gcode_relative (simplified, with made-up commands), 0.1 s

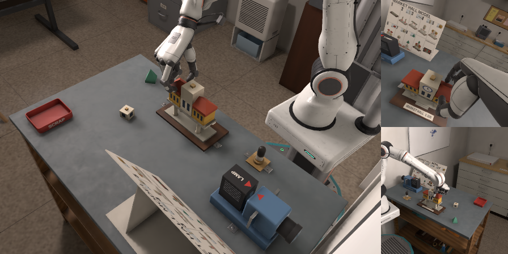R 456 -286 145, -3 26 -96, 99 14 1, 29, tips 22 32 158, 23 101 160, 9 63 90, -15 61 80, -31 60 73. Camera 964 373 849, -44 -52 -73, -80 60 6

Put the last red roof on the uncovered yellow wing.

G91 G1 X0.4 Y-0.6 Z-2.6 A0.0 B0.0 C0.0 S14.3
